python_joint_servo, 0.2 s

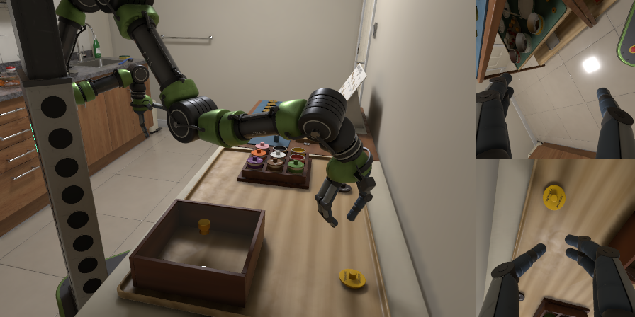R joints 74 33 76 32 -83 130, 309 -792 118, 0 1 -100, -94 34 0, 29, tips 0 -24 146, 12 23 147, -12 23 147. L joints -1 -35 139 0 -109 0, 307 218 57, 57 0 -82, -82 0 -57, 126, tips 0 75 145, 12 -74 147, -12 -74 147. Torso joints 642. Base. Camera -215 -1165 510, 52 76 -40, 82 -57 1
right.servo_j([1.285, 0.569, 1.327, 0.552, -1.456, 2.272])
right.gripper.move(0.029)
right.move_thumb(0.000, -0.024, 0.146)
right.move_index(0.012, 0.023, 0.147)
right.move_middle(-0.012, 0.023, 0.147)
left.servo_j([-0.010, -0.607, 2.421, 0.001, -1.909, 0.007])
left.gripper.move(0.126)
left.move_thumb(0.000, 0.075, 0.145)
left.move_index(0.012, -0.074, 0.147)
left.move_middle(-0.012, -0.074, 0.147)
torso.move(0.642)
base.move(0.000, 0.000, 0.000)

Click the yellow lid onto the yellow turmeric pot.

right.servo_j([1.337, 0.706, 1.068, 0.559, -1.356, 2.197])
